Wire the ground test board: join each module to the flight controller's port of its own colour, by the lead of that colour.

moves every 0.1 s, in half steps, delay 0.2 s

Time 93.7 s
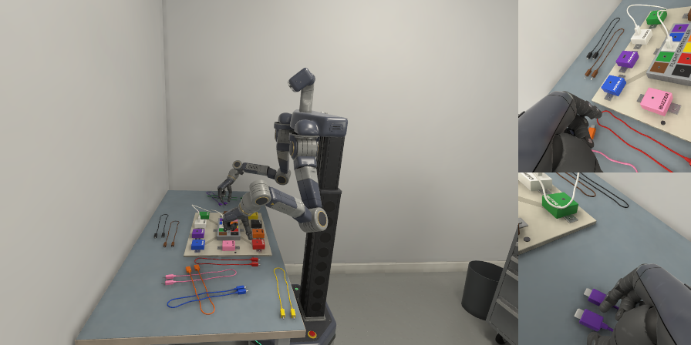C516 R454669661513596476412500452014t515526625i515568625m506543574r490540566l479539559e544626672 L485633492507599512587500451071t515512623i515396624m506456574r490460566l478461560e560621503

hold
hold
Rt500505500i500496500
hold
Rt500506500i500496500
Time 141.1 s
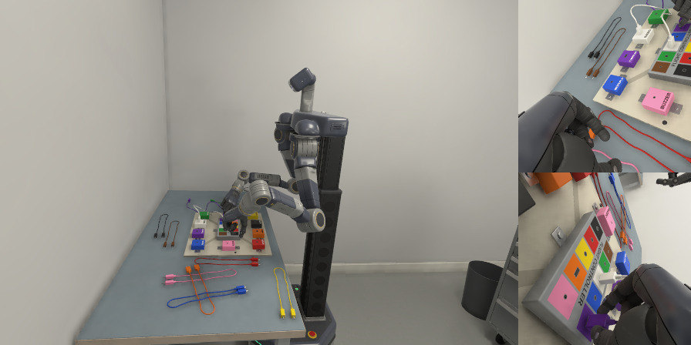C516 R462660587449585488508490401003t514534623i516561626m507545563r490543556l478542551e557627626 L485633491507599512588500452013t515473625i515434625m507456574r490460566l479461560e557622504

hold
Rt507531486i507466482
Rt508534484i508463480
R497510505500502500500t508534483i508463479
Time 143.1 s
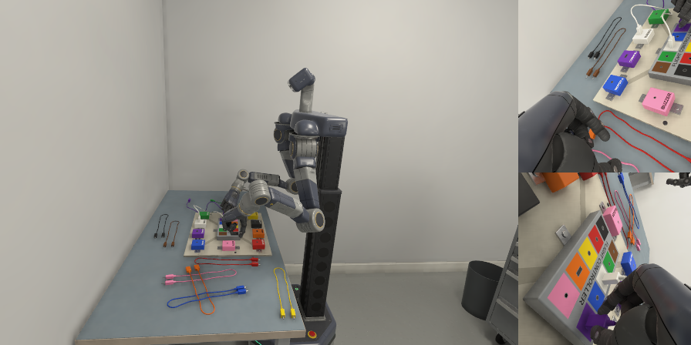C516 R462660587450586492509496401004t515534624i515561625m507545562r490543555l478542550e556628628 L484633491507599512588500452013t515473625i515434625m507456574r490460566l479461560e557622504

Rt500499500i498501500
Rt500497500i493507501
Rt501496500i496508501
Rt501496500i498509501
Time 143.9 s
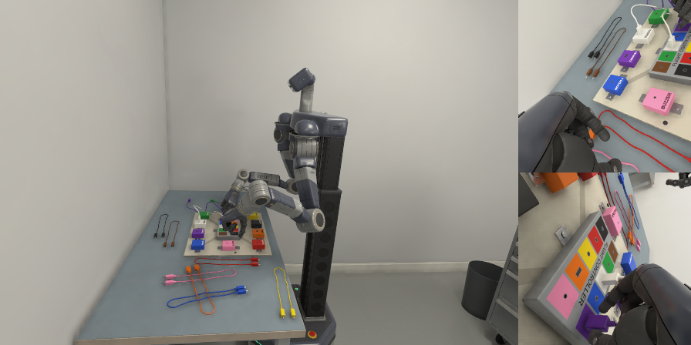C516 R462660586450586492510497401013t515528624i515568626m507545564r490541557l478542551e556628628 L484634491507599512588500452013t515473625i515434625m507456574r490460566l479461560e557622504

Rm500499504l501499504
Rm499500502r500499505l500499504e499502512
R502500502m499500502r500500502l500500502e496506528
Rr500500502l500500501e495508534
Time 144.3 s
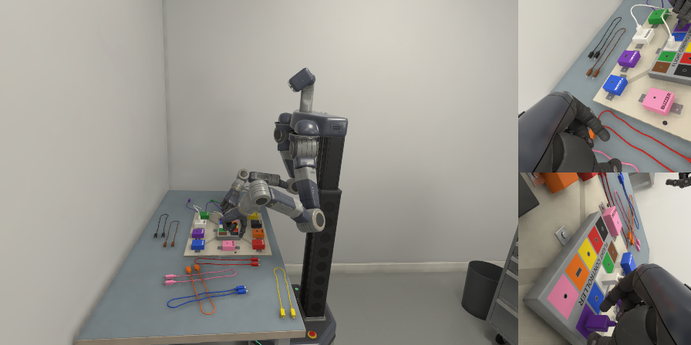C516 R462659587450586492509496401015t515526625i515569626m507543572r490540564l479539558e556627628 L484633491507599512588500452013t515473625i515434625m507456574r490460566l479461560e557622504

Re493506533
Re493506529
R505492503e498504520
R513480505e507500508
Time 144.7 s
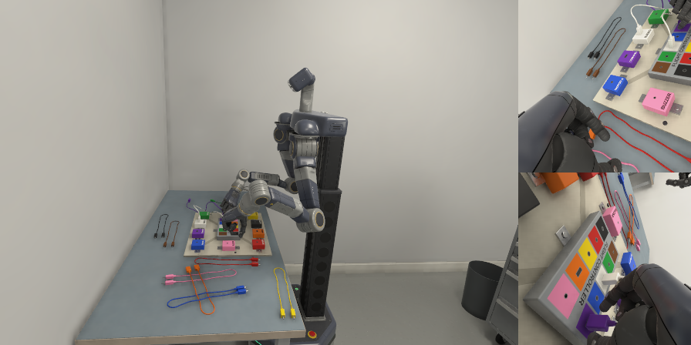C516 R462659587450586492510496401015t515526625i515569626m506543574r490540566l478539559e555629634 L484633491507599512588500452013t515473625i515434625m507456574r490460566l479461560e557622504

R521466509
R524454513
R516450512500500490500
R503452507503500476500
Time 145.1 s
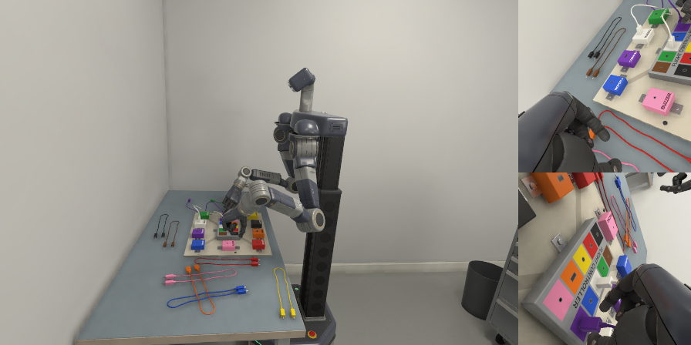C516 R465654588449586492509496401015t515526625i515569626m506543574r490540566l478539559e556629636 L484633491507599512588500452013t515473625i515434625m507456574r490460566l479461560e557622504

R495456505506500464500
R495456505507498459500
R496454501507498459500
R494452499507500461500
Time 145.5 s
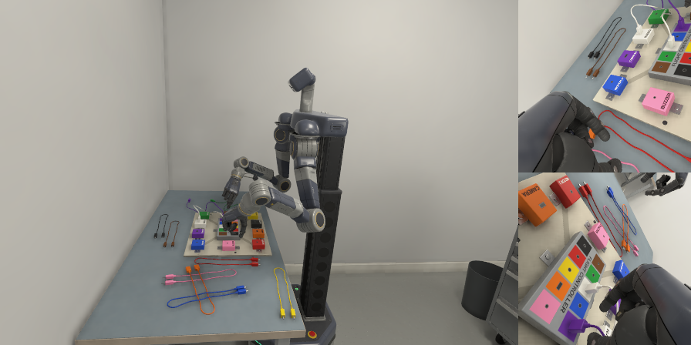C516 R467644589468594495509498400015t515526625i515569626m506543574r490540566l479539559e540631648 L484633491507599512588500452013t515473625i515434625m507456574r490460566l479461560e557622504

R494452499505502460500
R496464499503500470500
R500484502501500488500
hold
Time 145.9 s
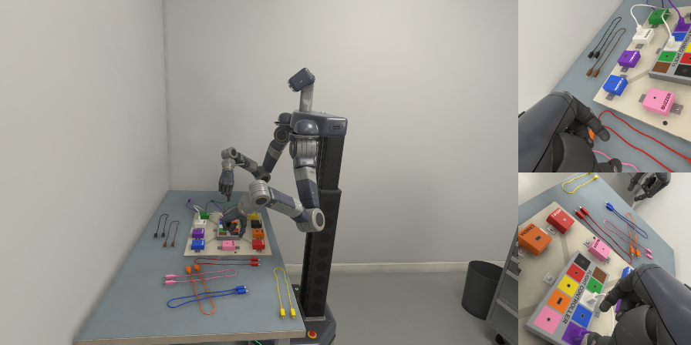C516 R466634589497600500509500400015t515526625i515569626m506543574r490540566l479539559e510623661 L484633491507599512588500452013t515473625i515434625m507456574r490460566l479461560e558622504

hold
hold
hold
hold
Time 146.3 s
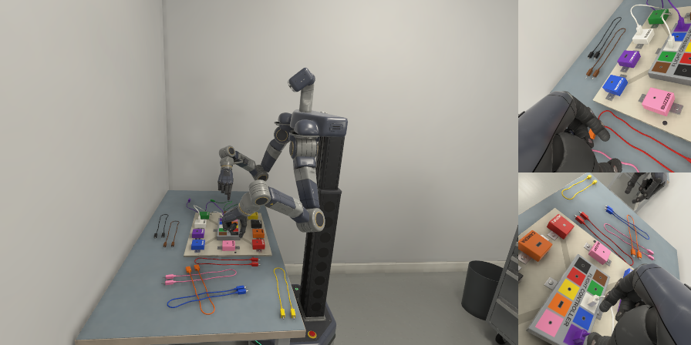C516 R466633589500600500509500400015t515526625i515569626m506543574r490540566l479539559e506622661 L484633491507599512588500452013t515473625i515434625m507456574r490460566l479461560e558622504

R500500502
hold
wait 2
B503496500
B510486500
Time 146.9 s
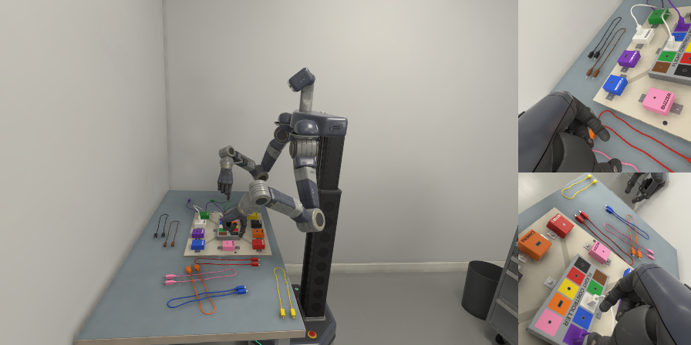C516 R466633589500600500509500400015t515526625i515569626m506543574r490540566l479539559e506622661 L484633491507599512588500452013t515473625i515434625m507456574r490460566l479461560e558622504

B520473500
B527464500
B530459500
B529460500
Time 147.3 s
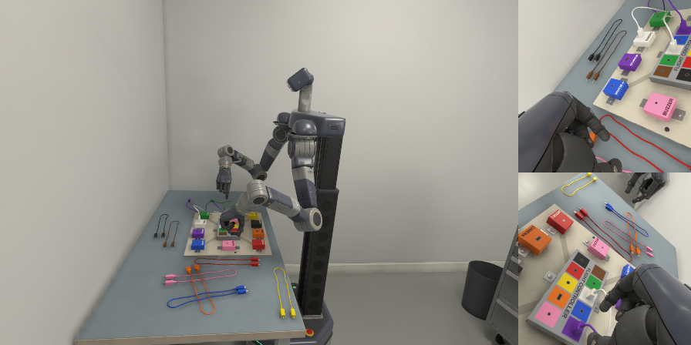C516 R462633593499600501509501400015t515526625i515569626m506543574r490540566l479539559e501622666 L481634496506599513588501452013t515473625i515434625m507456574r490460566l479461560e553622510

B524467500
B516479500
B506492500
hold
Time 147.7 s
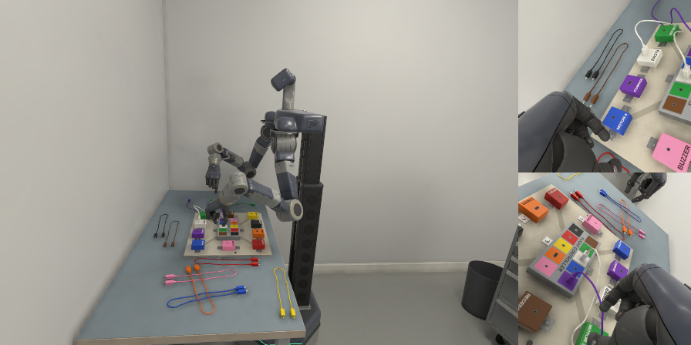C516 R446634612500600499509499400015t515526625i515569626m506543574r490540566l478539559e487622682 L464633514507599512588499452013t515473625i515434625m507456574r490460566l479461560e538622526

hold
hold
hold
hold
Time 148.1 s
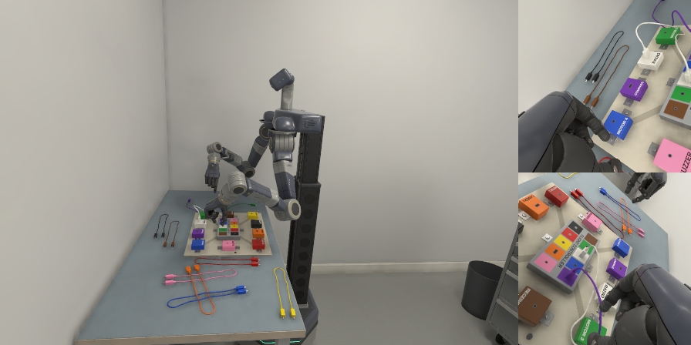C516 R446633611499600500509500400015t515526625i515569626m506543574r490540566l479539559e486622684 L464633514506599512588500452013t515473625i515434625m507456574r490460566l479461560e537622527

hold
hold
hold
hold
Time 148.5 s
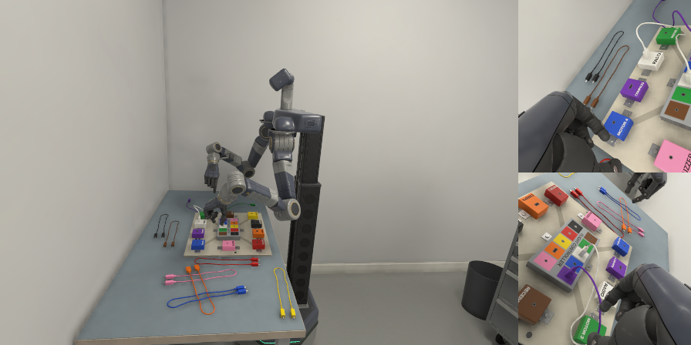C516 R445633612500600500509500400015t515526625i515569626m506543574r490540566l479539559e486622684 L463633515507599512588500452013t515473625i515434625m507456574r490460566l479461560e537622527

R501492525500508500500 L490494525502498500500t500502500i500498500
R499488551500516498500 L477490550502496498500
R499490580499524496500 L467490577503492497500i500499500
R498492602499530496500 L459494593505490497500
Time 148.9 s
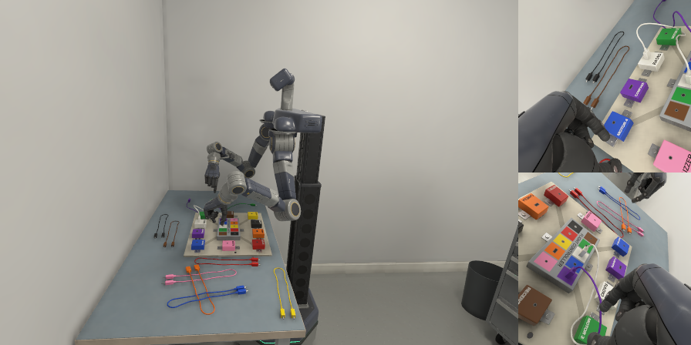C516 R445633612500600500509500400015t515526625i515569626m506543574r490540566l479539559e487622684 L463633515507599513588500452013t515473625i515434625m507456574r490460566l479461560e536622528

R500496613499532496500 L453500602507490497500
R499498615501534494500 L452502604509488498500e479510522
R499500615501536494500 L452504604509488498500
R499502615499536494500 L450504604507488497500
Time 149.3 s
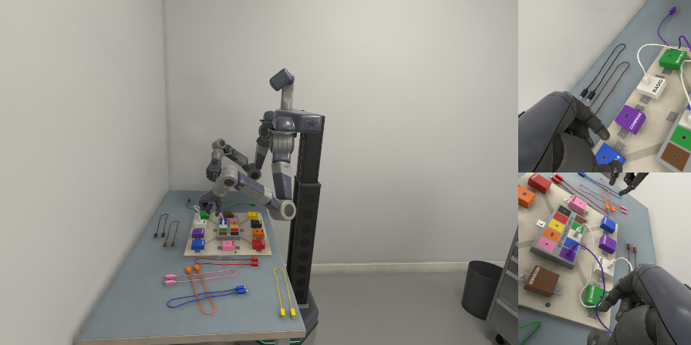C516 R445631634503600498485499401015t515526625i515569626m506543574r490540566l478539559e499626686 L453632536508598517591500458015t515475625i515432625m507456574r490460566l479461560e531625533

R499502615499534494500 L452506604506490499500
R499504615499534494500 L452508604508490500500
R499504615499536496500 L452510604509488498500
R499504615499536496500e512494521 L453510602509488498500e456492494
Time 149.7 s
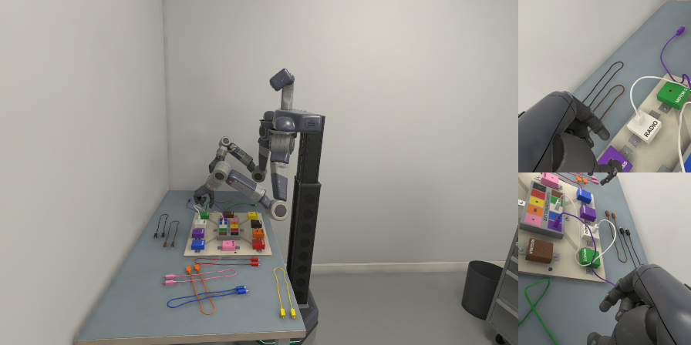C516 R444631660507600496459499409015t515526625i515569626m506543574r490540566l479539559e507628686 L442633559509597523594499466015t515475625i515433625m507456574r490460566l479461560e525626536

R500504613499534496500 L453510600508488500500e450490493
R500504609499532496500 L451512600506488499500
R500502590498528498500 L451514600508488500500
R499502567498522498500 L451516600508488500500
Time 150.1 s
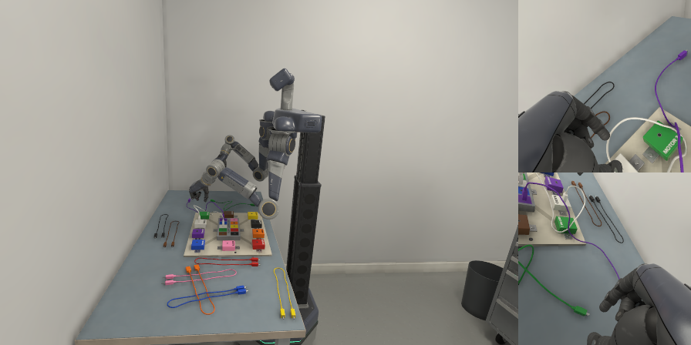C516 R444632682509599493438500421015t515526625i515569626m506543574r490540566l479539559e510627689 L433635580509595529596499473015t515475625i515433625m507456574r490460566l479461560e516625536

R500500535 L451518600508488500500
R502498511500504500500 L451518600508488502500
L452520598508488502500e433478532
L452522598508488500500e434474539
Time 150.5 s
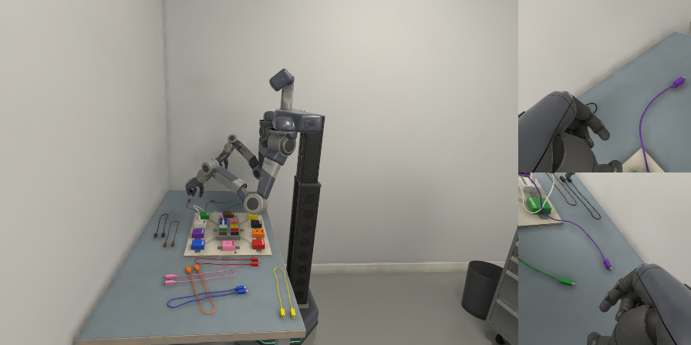C516 R444633700509599489424500435015t515526625i515569626m506543574r490540566l479539559e510626694 L420639606507593536598499482015t515475625i515433625m507456574r490460566l479461560e501622539

L452526596508488500500e440474550
L453532594508488502500e446474560
L453540592508488502500
L457546585508488502500
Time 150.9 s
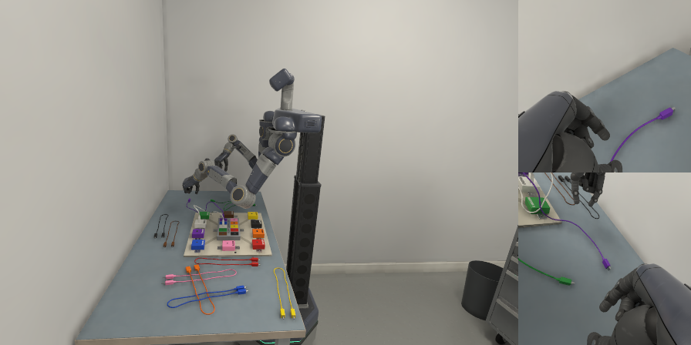C516 R444633700509599489424500435015t515526625i515569626m506543574r490540566l479539559e510626693 L410645629505591541600499490015t515475625i515433625m507456574r490460566l479461560e486616549

L468550561506492501500
L480550533504494501500
R503498497 L490530510
hold
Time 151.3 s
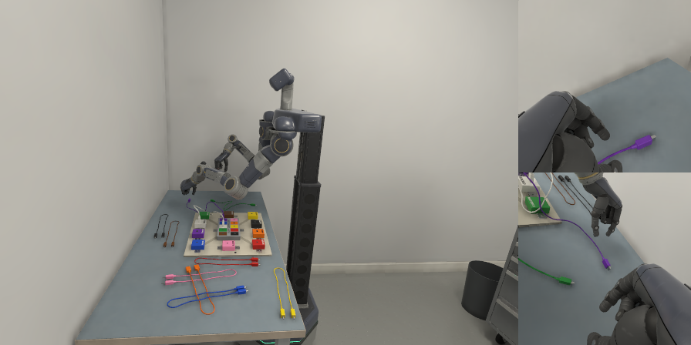C516 R444633701509599489424500435015t515526625i515569626m506543574r490540566l478539559e510626693 L401655648502589546600499497015t515475625i515433625m507456574r490460566l479461560e478611563

hold
hold
hold
L502500498
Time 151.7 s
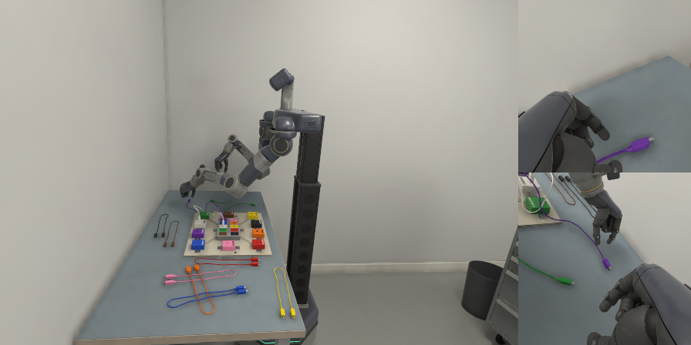C516 R444633700509599489424500435015t515526625i515569626m506543574r490540566l478539559e510626693 L399659650501588547600500499015t515475625i515433625m507456574r490460566l479461560e478611566

R503498497
hold
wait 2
L502478498
L500456498
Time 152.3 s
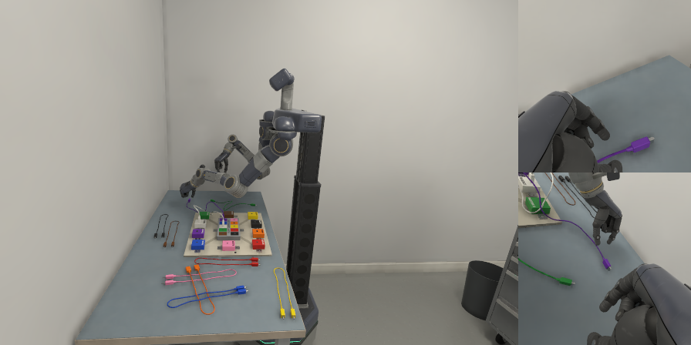C516 R444633700509599489424500435015t515526625i515569626m506543574r490540566l479539559e510626693 L399659650501588547600500499015t515475625i515433625m507456574r490460566l479461560e478611566

L500438498
L502430498e482484490
L502426498e479480491
L502430498e482480496
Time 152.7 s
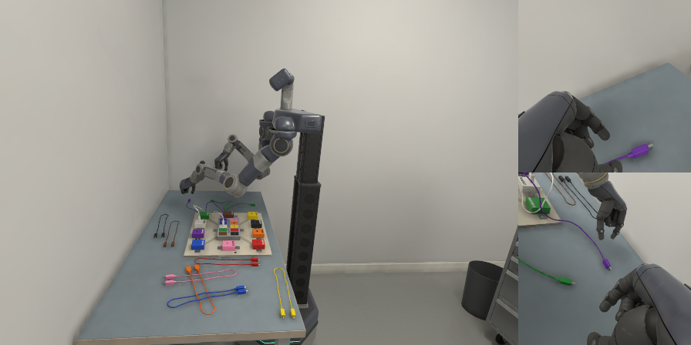C516 R444633700509599489424500435015t515526625i515569626m506543574r490540566l479539559e510626693 L399651650501588547600500499015t515475625i515433625m507456574r490460566l479461560e477610565

L500440498
R502498498 L502456498
L502476498
hold
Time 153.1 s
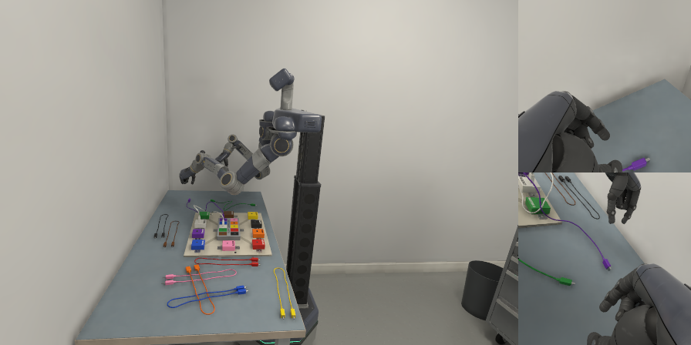C516 R444633700509599489424500435015t515526625i515569626m506543574r490540566l479539559e510626693 L399637650500588547600500499015t515475625i515433625m507456574r490460566l479461560e473606563

hold
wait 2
L503498497
hold
L503498497
